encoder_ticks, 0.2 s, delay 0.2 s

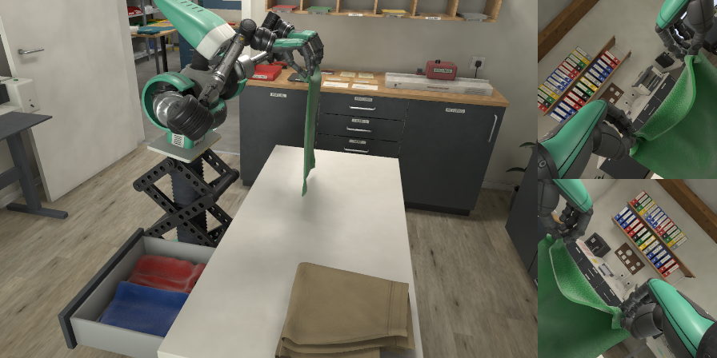R joints 107 49 -52 123 62 -83 40, 492 -94 1244, 55 5 -84, 75 42 52, 2, tips 10 34 124, 22 50 125, 1 52 128, -13 48 121, -28 49 109. L joints 126 54 -70 127 64 -86 54, 470 113 1238, 54 6 -84, -81 28 -51, 0, tips 15 -37 124, 23 -53 124, 7 -50 127, -13 -47 122, -28 -49 109. Torso joints 208. Base. Camera 785 -1302 1520, -29 84 -47, 94 33 2
3267,2607,1457,3445,2754,1106,2499,2,10,34,124,22,50,125,1,52,128,-13,48,121,-28,49,109,3477,2662,1256,3498,2780,1072,2657,0,15,-37,124,23,-53,124,7,-50,127,-13,-47,122,-28,-49,109,208,0,0,2048

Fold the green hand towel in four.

3264,2615,1459,3456,2755,1106,2503,0,19,70,108,19,33,117,5,38,120,-12,48,121,-27,49,109,3479,2660,1258,3507,2781,1065,2666,0,19,-67,109,20,-41,119,5,-38,120,-13,-47,122,-28,-49,109,208,0,0,2048
